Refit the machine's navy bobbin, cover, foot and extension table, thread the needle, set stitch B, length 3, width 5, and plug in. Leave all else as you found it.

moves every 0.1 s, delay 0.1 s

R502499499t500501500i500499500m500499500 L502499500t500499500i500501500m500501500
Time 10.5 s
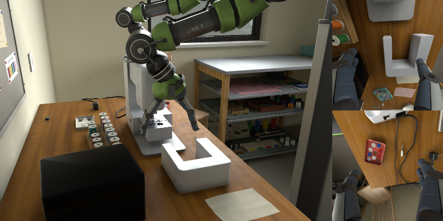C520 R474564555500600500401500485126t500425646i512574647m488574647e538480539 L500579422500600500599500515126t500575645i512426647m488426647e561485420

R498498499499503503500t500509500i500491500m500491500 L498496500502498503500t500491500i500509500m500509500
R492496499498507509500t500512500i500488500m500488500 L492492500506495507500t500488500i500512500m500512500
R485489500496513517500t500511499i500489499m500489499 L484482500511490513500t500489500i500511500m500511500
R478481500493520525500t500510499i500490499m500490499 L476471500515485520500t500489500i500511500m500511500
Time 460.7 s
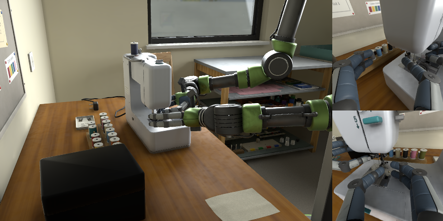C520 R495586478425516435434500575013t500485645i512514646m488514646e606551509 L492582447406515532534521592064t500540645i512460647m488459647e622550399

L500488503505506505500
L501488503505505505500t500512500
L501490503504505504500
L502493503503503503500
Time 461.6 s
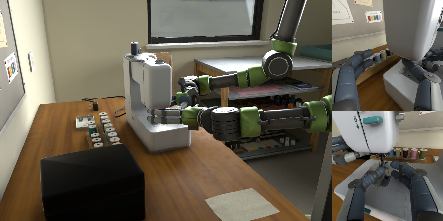C520 R495586477425516435434500575013t500485645i512514646m488514646e606551509 L492577447408506539539517590065t500542646i512460647m488459647e620550399

Lt500512500
hold
L503498503t500512500
L505498502m500501500
L506498501
L506499500t500508500i500501500
L506501499t500499500i500502500m500502500
L505502498t500494499i500505500m500505500
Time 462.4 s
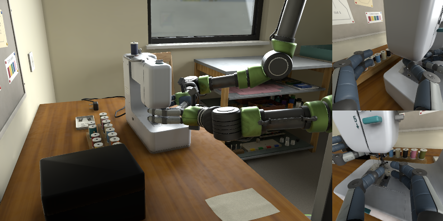C520 R495586478425516435434500575013t500485645i512514646m488514646e606551509 L492577446408506539539517590066t500543646i512460647m488460647e620550399

L502504498501503499500t500491498i500506499m500506499
L499506499503506498500t500491498i500506499m500506499
L496508500504509497500t500499500i500501500m500501500
L496511501505511497500t500499501i500501501m500501501
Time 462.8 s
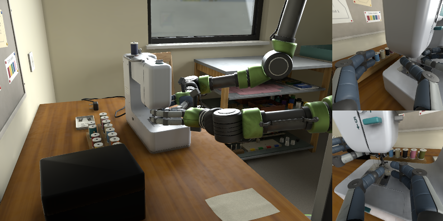C520 R495586478425516435434500576013t500485645i512514646m488514646e606551509 L493578446409506542542516589053t500535644i512465646m488465646e620550399

L496511502505512497500t500500501
L497511503506512497500t500498500i500501500m500501500
L496509504505511497500t500499500i500501500m500501500
L497507505504510497500i500501500m500502500
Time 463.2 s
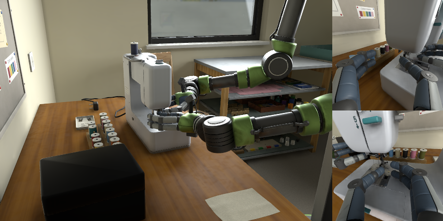C520 R495586478425516435434500575013t500485645i512514646m488514646e606551509 L492582447415506552553510584051t500534645i512466647m488466647e612549398

L496504506503509497500t500496499i500504499m500504499
L497503506502508497500t500496500i500505500m500505500
L496503507502508498500t500496500i500505500m500505500
L497504507502508498500t500496501i500504500m500504500
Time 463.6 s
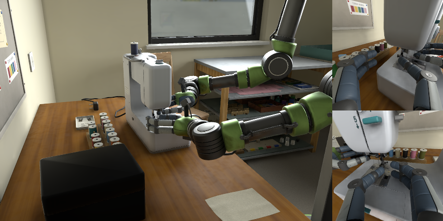C520 R495586478425516435434500575013t500485645i512514646m488514646e606551509 L491584449421507561561504579045t500531645i512469646m488469646e604546398

L496503507503508498500t500496501i500505500m500505500
L497503507503508498500t500496500i500505500m500505500
L498502506t500496500i500504500
L500501504501504499500t500497499i500502500
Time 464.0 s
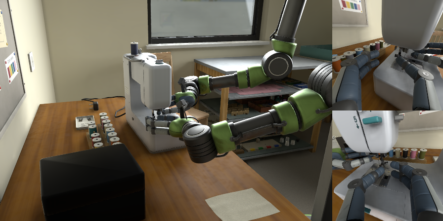C520 R495586478425516435434500575013t500485645i512514646m488514646e606551509 L489585452427507568568501573035t500527646i512475646m488475646e596543398

Lt500499500
L501499500t500498500i500501500m500502500
Lt500500501m500501500
Lt500498500i500502500m500502500
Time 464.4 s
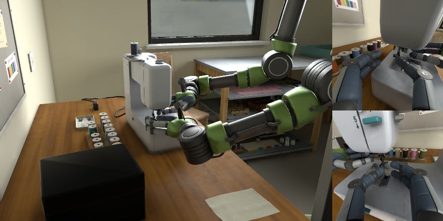C520 R495586478425516435434500575013t500485645i512514646m488514646e606551509 L489586453429507570570500571030t500524645i512477646m488477646e593542398

Lt500501500i500501500m500499500
L501499500t500501500m500499500
Lt500501500m500499500
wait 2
R502499500500499500500t500497500i500503500m500503500 L502499499t500502500i500497500m500497500
R503499501500498500500t500495500i500505500m500505500 L503499499t500504500i500495500m500496500
R505499502t500495500i500505500m500505500 L504500498t500505500i500494500m500495500
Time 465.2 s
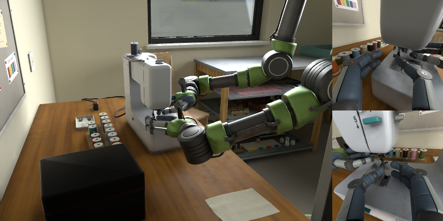C520 R495586478426516435434500575014t500484645i512515646m488515646e606551509 L489586453429507570570500571030t500524645i512477646m488477646e593542398

R505499502500497500500t500496500i500504500m500504500
R505499502500497500500t500495500i500505500m500505500 L504500498t500505500i500495500m500495500
R505499502500497500500i500505500 L504499499500499500500
R505499502500497500500t500495500i500505500m500505500 L504499499t500505500i500495500m500495500
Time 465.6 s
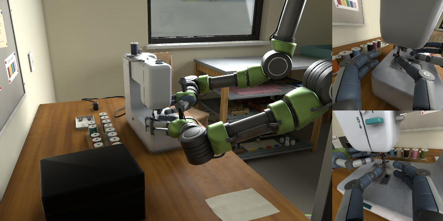C520 R497586478427516433432500573025t500478645i512520646m488521646e605550509 L490586452429507570570500571041t500530646i512471646m488471647e594542398

R505499502500497500500t500496500i500504500m500504500 L504499499m500496500
R504499501500497501500t500495500i500505500m500505500 L504499498t500505500i500495500m500495500
R502499500500497501500t500496500i500504500m500504500
Rt500495500i500505500m500506500 L503500498t500506500i500494500m500494500
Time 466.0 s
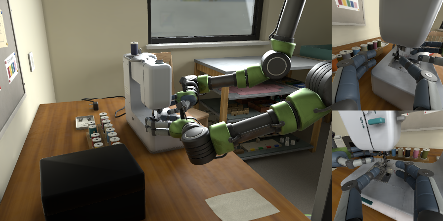C520 R498586479429516431430500572035t500473645i512525646m488525646e605550509 L491586452429507570570500572050t500534646i512467646m488467647e596543398

R500499499500497500500i500504500 L504500499t500504500i500496500m500496500
R500499498t500495500i500506500m500506500 L504500499t500506500i500494500m500494500
R500499498500497500500i500504500m500504500 L504499498t500504500m500496500
R500500498t500494500i500506500m500505500 L504499498t500505500i500494500m500494500
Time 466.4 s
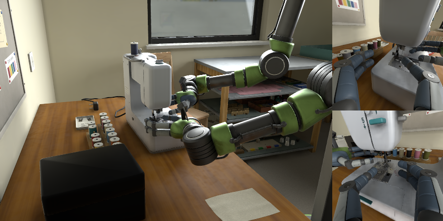C520 R498586479432515429428500569047t500467645i512532646m488532646e603550510 L492586451429507570570500572063t500541646i512461646m488461647e596543398

R500500498500498500500t500496500i500504500 L504500498t500504500
hold
hold
hold
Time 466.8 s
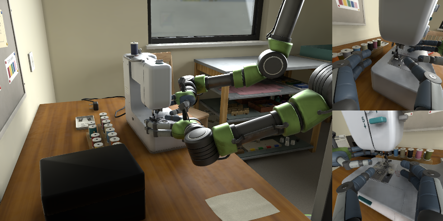C520 R498586478433515427426500568057t500462645i512536646m488536646e601550510 L492586451429507570570500572073t500546646i512456646m488456647e597544398

hold
hold
hold
hold
Lt500502500i500498500m500498500
hold
hold
R501499500
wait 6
Lt500502500i500497500m500497500
R501499500500499500500
Lt500502500m500498500
hold
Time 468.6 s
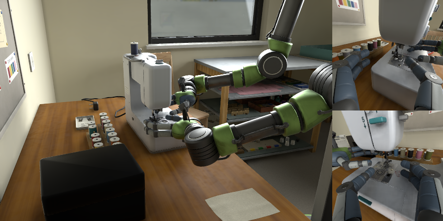C520 R498586478433515427426500567057t500462645i512537646m488536646e601550510 L492586451429507570570500572080t500549646i512452646m488452647e597544398

hold
hold
hold
Lt500502500i500498500m500498500
hold
Lm500498500
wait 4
Lt500502500i500498500m500498500
hold
Lt500502500i500498500m500498500
hold
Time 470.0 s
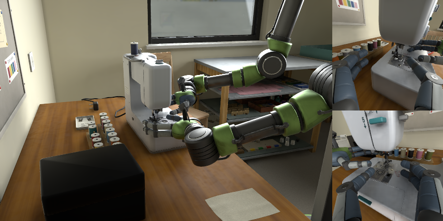C520 R498586478434515427426500567057t500462645i512537646m488536646e601550510 L492586451429507570570500572090t500554646i512447646m488447647e597544398

hold
hold
hold
Lt500502500i500498500m500498500
L501499499
Lt500502500i500498500m500498500
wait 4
Lt500502500i500498500m500498500
hold
Li500498500m500498500
hold
hold
hold
L500499500
hold
hold
L501499500
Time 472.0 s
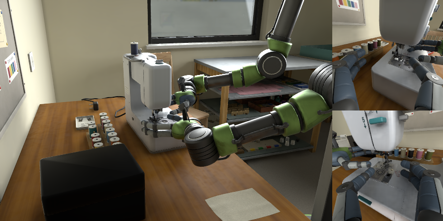C520 R498586478434515427426500567057t500462645i512537646m488536646e601550510 L492586451429507570570500572097t500557646i512444647m488444647e597544398

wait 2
L504498498499497501500t500492500i500508500m500508500
L507495495497494502500t500489500i500512500m500511500
L511493493495491504500t500489500i500512500m500511500
L513491491494489505500t500500499i500501500m500501500
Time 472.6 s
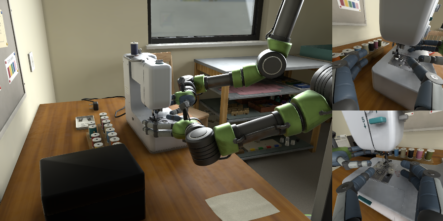C520 R498586478434515427426500567057t500462645i512537646m488536646e601550510 L493586450427507568568501573084t500551646i512450647m488450647e600545398

L512490491494488505500t500496500i500503500m500503500
L510489490494486505500t500497500i500504500m500503500
R500499500 L506487491495485505500t500495500m500504500
L503486491496485505500t500499500i500501500m500501500
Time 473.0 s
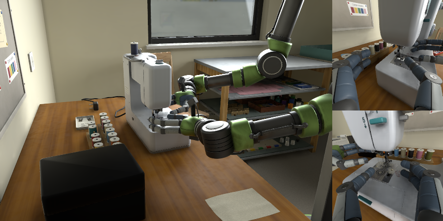C520 R498586478434515427426500567057t500462645i512537646m488536646e601550510 L496583447419508558559509581073t500546646i512456647m488455647e612549398

L497484494496485504500t500496500i500503500m500503500
L493485497497487503500t500498500i500501500
L491488501498490502500t500497500i500503500
L492492505t500499500i500501500
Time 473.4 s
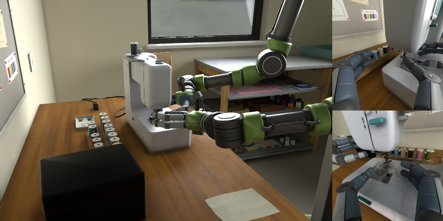C520 R497586478434515427426500567057t500462645i512537646m488536646e601550510 L496580445411506546546515587068t500543646i512458647m488457647e620550398

L495496505t500501500
Lt500501500i500499500
hold
hold
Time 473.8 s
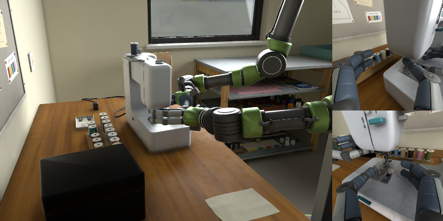C520 R497586478434515427426500567057t500462645i512537646m488536646e601550510 L493577446408506540540516590066t500542646i512460647m488459647e620550399

hold
L500499501
L500499502499500500500
L500499503
L500499503
L500499504500500501500
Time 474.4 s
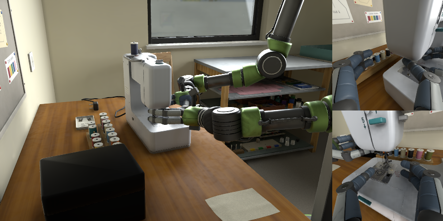C520 R497586478434515427426500567057t500462645i512537646m488536646e601550510 L493577447408506539540517590066t500542645i512459647m488459647e620550399

L499499504
L499499505
L498499505
L498499506t500505500
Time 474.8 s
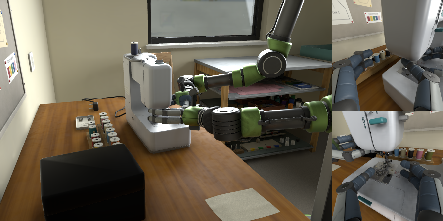C520 R498586478434515427426500567057t500462645i512537646m488536646e601550510 L492577447408505540540517590063t500539645i512459647m488459647e620550399

L501499500
L502499499t500508501
Lt500509501
hold
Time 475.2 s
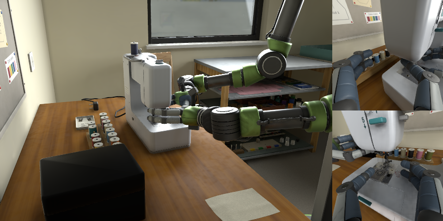C520 R497586478434515427426500567057t500462645i512537646m488536646e601550510 L492577448408505540540517590063t500539645i512459647m488459647e620550399

Lt500508500
Lt500509500
L502500502500500500500
L502503502498499498500t500509500
L503506502497497497500
L503509503496496495500t500509500
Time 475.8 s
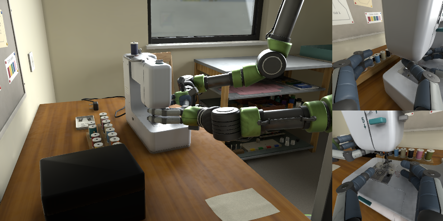C520 R497586478434515427426500567057t500462645i512537646m488536646e601550510 L492577447408506539539518590065t500540646i512459647m488459647e620550399

L503510503496496495500t500510500
L503510503495496495500
L503510503495496495500
L503510503495495494500t500510499
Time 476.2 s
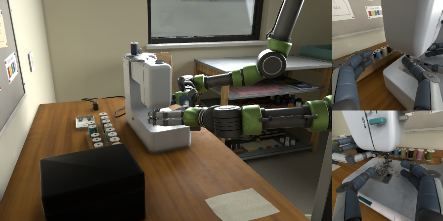C520 R498586478434515427426500567057t500462645i512537646m488536646e601550510 L492580447407512534536520591065t500541646i512459647m488459647e621550399

L503510503496495494500
L503510503496495494500t500510499
L503510503496496495500t500510500
hold
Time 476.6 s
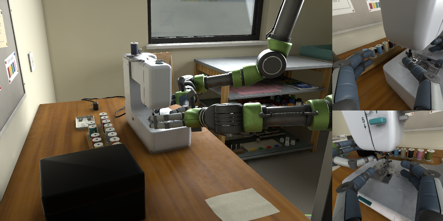C520 R497586478434515427426500567057t500462645i512537646m488536646e601550510 L493584447406519529532522592066t500541645i512459647m488459647e623551399

L502505503498498498500t500511500
hold
L502502503
hold
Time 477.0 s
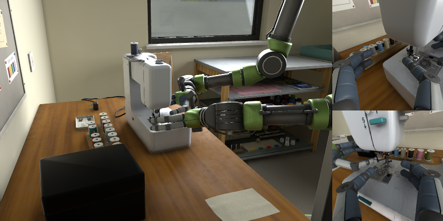C520 R498586478434515427426500567057t500462645i512537646m488536646e601550510 L493585447406522526531524592066t500542645i512459647m488459647e623551399

hold
R503499504 L504501502t500505500i500501500
R505499508500499500500t500505500i500496500m500496500 L505501501500501499500t500502500
R506499511t500503500i500497500m500497500 L506500501t500496500i500503500m500503500
R507499512499498501500t500505500i500496500m500496500 L507500500t500493500i500505500m500506500
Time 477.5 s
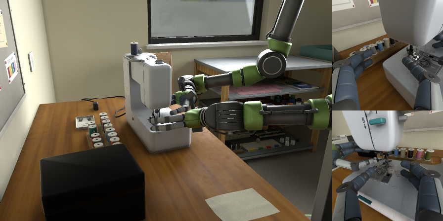C520 R498586479434515427426500567056t500463645i512536646m488536646e601550510 L493586447406522525530524592065t500541645i512459647m488459647e623551399

R507499512t500514497i500489498m500489498 L509499502501499500500t500491499i500507499m500508499
R507499512t500505500i500495500m500495500 L511499503503498500500t500494499
R506499512500499501500t500503501i500496501m500496501 L513500506504497501500t500492499i500508499m500507499
R506499512500498501500t500502500i500498500m500498500 L514500507505496501500t500500501i500501501m500501501
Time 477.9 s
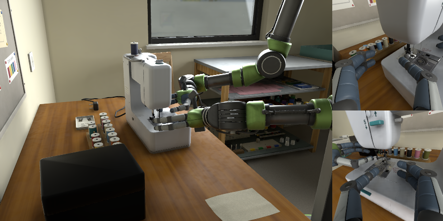C520 R500586483435514425425500566037t500474644i512528646m488527646e601550511 L495586448406523525530523593050t500532645i512466646m488466646e625551399

R508499511499498501500t500513497i500490498m500490498 L513499509506495501500t500497500i500502500m500503500
R508499511t500504500i500495500m500495500 L512499511506494501500t500500501i500500501m500501501
R510499510499498501500t500501501i500497501m500497501 L511499512507493501500t500496500i500504500m500504500
R510499509499498501500t500502500i500498500m500498500 L510499513506492501500t500498500i500504500m500505500
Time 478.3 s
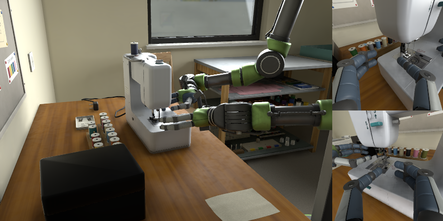C520 R502586486436513424423500564024t500480644i512522645m488522645e601550512 L499586450405521522525518595044t500529645i512468646m488469646e629551398

R510499509499498501500t500512496i500490497m500491497 L509499512507492501500t500500501i500501500m500501500
R509500510t500503501i500496500m500496500 L509500513506492501500t500497500i500502500m500503500
R509500509499499501500i500498501m500498501 L508500515505493501500t500497500i500503500m500503500
R509500509499499501500t500498501i500501501m500501501 L505499518504494501500t500495500i500504500m500505500
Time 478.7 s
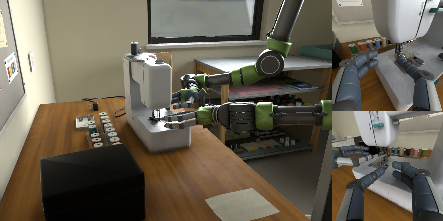C520 R505586489438512423422500563014t500486643i512516645m488516645e601550513 L502586454403519515517511598039t500528646i512471646m488472647e631551398

R507499506499499501500t500509497i500493498m500493498 L503498521503494501500t500496500i500504500m500505500
R505499504t500502500i500499500m500499500 L502498522503494501500t500495500i500504500m500505500
Rt500506498i500496499m500496499 L502498523502494501500i500504500m500505500
Rt500494502i500503501m500503501 L501498523502495501500t500495500i500504500m500505500
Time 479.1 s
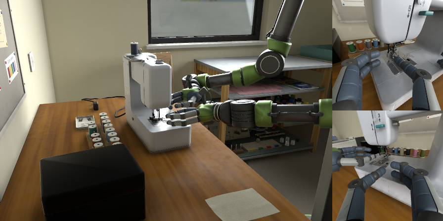C520 R507586492438511422422500562009t500488643i512514645m488514645e601550513 L503585460402517509510507599028t500522645i512476646m488478647e630551399

L499498519502496501500i500504500m500505500
Rm500503501 L496500514502497500500t500495500i500504500m500505500
Rt500498501i500501501m500501501 L494499510502498500500t500497500i500504500m500504500
L492499508502498500500i500504500
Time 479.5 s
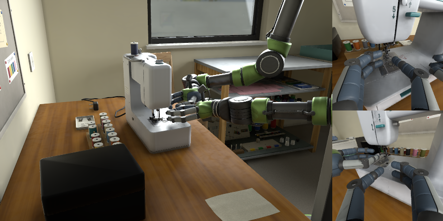C520 R507586492438510422422500562016t500483645i512516646m488516646e601550513 L503585466401516504505505600018t500517645i512480646m488483647e627551402

L493499505i500504500
L493499503t500498499i500501499m500502499
L493500501t500494498i500503499m500505499
L494499500t500499500i500500501m500501500
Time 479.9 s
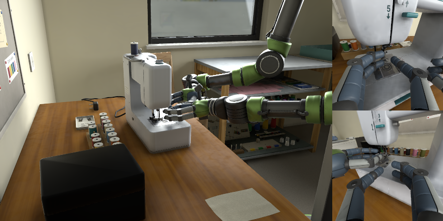C520 R507586492438510422422500562017t500482646i512517647m488517647e601550513 L500585468401516503503504600013t500515645i512484646m488486646e624550404

L496499499t500498499i500502500m500502499
L498499499t500503502i500501501m500498501
Lt500503501
hold
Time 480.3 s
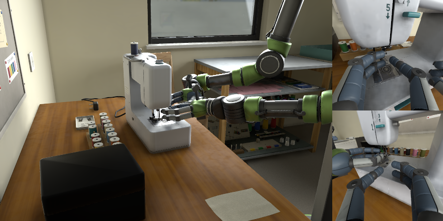C520 R507586492438510422422500562017t500482646i512517647m488517647e601550513 L498585468401516503503504600008t500512644i512486646m488488646e622550405

hold
Lm500499500
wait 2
L498499498500499501500
L496498497i500501500m500501500
L494498497t500496499i500503499m500503499
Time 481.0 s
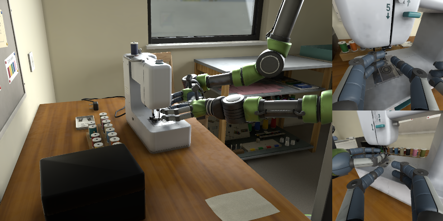C520 R507586492438510422422500562017t500482646i512517647m488517647e601550513 L498585468401516503503504600012t500515645i512486647m488486647e622550405

L494498498t500499500i500501500m500501500
Lt500497499i500502499m500503499
Lt500500501i500499501m500499500
Lm500499500
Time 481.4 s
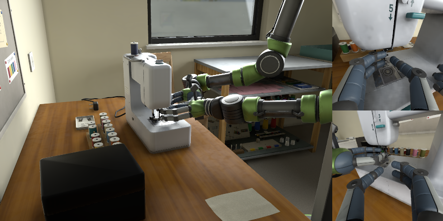C520 R507586492438510422422500562017t500482646i512517647m488517647e601550513 L497585468401516502502504600008t500513645i512489645m488488646e621550405

Lt500498501i500501502m500502501
Lt500497499i500499501m500502500
Lt500494497i500503500m500505498
Lt500499500i500501501m500501500
Lt500497501m500503501
